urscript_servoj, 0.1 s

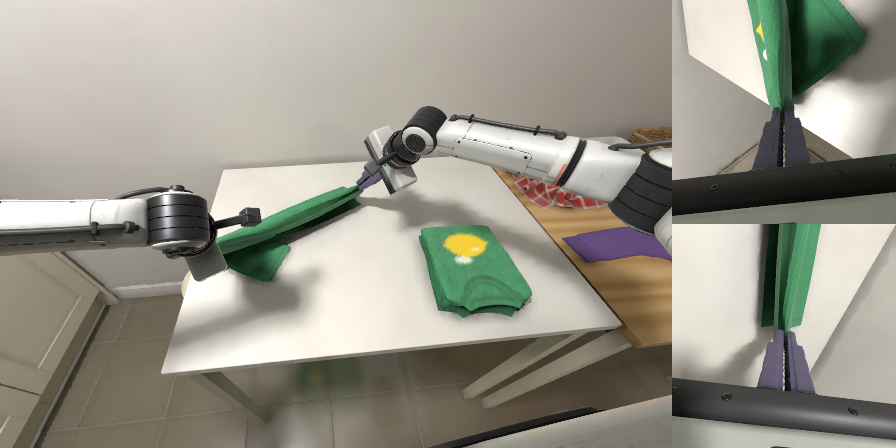R joints 78 41 -86 81 67 -52 -64, 672 -200 99, 54 20 -82, 77 28 57, 3. L joints 95 32 -112 111 52 -79 19, 536 168 98, 54 20 -82, -77 -28 -58, 4. Torso joints 348. Base. Head -12 47. Camera 148 -17 536, 67 -14 -73, -21 -98 0
servoj([1.3629, 0.7133, -1.5072, 1.4143, 1.1727, -0.9080, -1.1197]) # right
rq_move(248) # right
servoj([1.6654, 0.5597, -1.9563, 1.9431, 0.9045, -1.3807, 0.3246]) # left
rq_move(248) # left
set_torso([0.348])
set_base([0.000, 0.000, 0.0000])
set_head([-0.2097, 0.8204])

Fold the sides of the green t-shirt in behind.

servoj([1.3516, 0.7344, -1.5102, 1.4458, 1.1562, -0.9015, -1.1031]) # right
rq_move(253) # right
servoj([1.6544, 0.5570, -1.9612, 1.9611, 0.8886, -1.3907, 0.3484]) # left
rq_move(255) # left
set_base([0.000, 0.000, 0.0003])
set_head([-0.2111, 0.8203])
